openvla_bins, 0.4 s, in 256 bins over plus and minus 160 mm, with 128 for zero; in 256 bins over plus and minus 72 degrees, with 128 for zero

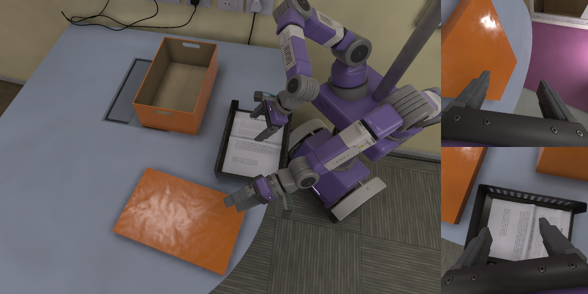R 125 -69 997, -48 43 77, -13 -90 42, 82. L 42 173 878, -86 45 23, -41 -35 -84, 82. Camera 1769, -2 -51 -86

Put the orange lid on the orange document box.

119 152 120 137 100 108 213 103 180 112 126 121 133 194
